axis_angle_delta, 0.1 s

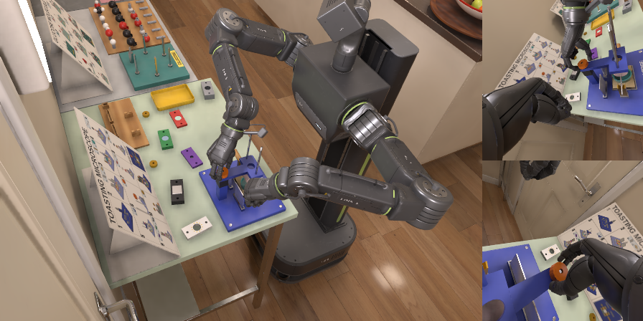R 492 112 144, 0 -2 -100, 86 51 -1, 37, tips 12 14 104, 21 64 105, 6 64 105, -8 35 48, -18 35 44. L 472 279 202, 0 0 -100, -67 74 0, 0, tips 12 -35 104, 20 -42 105, 5 -42 105, -8 -35 51, -18 -34 46. Base. Camera 803 759 1046, -32 -56 -76, -90 43 6

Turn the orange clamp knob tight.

right position: 0.1 0.0 0.0; rotation: 0.02 0.00 1.00 34.0; gripper: 4.0; thumb: 0.0 -0.1 0.0; index: -0.1 0.2 0.0; middle: 0.0 0.2 0.0; ring: 0.0 -0.1 0.5; little: 0.0 -0.2 0.4
left position: 0.0 0.0 0.0; thumb: 0.0 -0.4 -0.1; index: -0.1 0.3 -0.1; middle: 0.0 0.1 -0.1; ring: 0.0 0.0 0.0; little: 0.0 0.0 0.0
base: 0.0 0.0 0.0
